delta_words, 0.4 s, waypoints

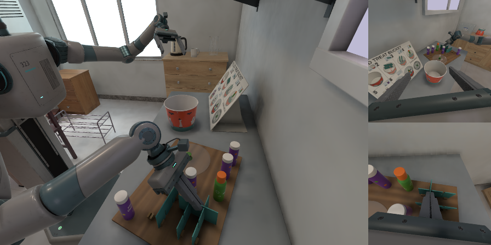R 25 470 259, 52 82 -26, -44 0 -90, 1. L -65 191 994, 33 52 -79, -86 -18 -48, 128. Base. Camera 544, -2 57 82, 100 3 0

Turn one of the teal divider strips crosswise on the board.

R down 2 open 13 L right 0
